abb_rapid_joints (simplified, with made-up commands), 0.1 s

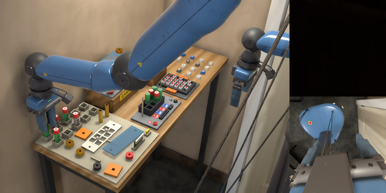R joints 1 -47 129 0 -82 -1, 151 -216 98, 0 0 -100, 0 -100 0, 94. L joints 7 29 52 0 -82 -3, 595 281 73, 0 0 -100, 7 -100 0, 29. Torso joints 833. Base. Camera -169 864 876, 45 -67 -60, -82 -58 3
T_ROB_R: MoveAbsJ [0.6,-46.8,129.0,0.0,-82.1,-0.5], v10, fine, tool0;
T_ROB_R: g_MoveTo 94.0;
T_ROB_L: MoveAbsJ [7.1,29.3,52.3,-0.2,-81.5,-3.1], v10, fine, tool0;
T_ROB_L: g_MoveTo 29.1;
Set_torso [832.8];
Set_base [0.0,0.0,0.0];

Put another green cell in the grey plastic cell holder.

T_ROB_L: g_MoveTo 15.2;
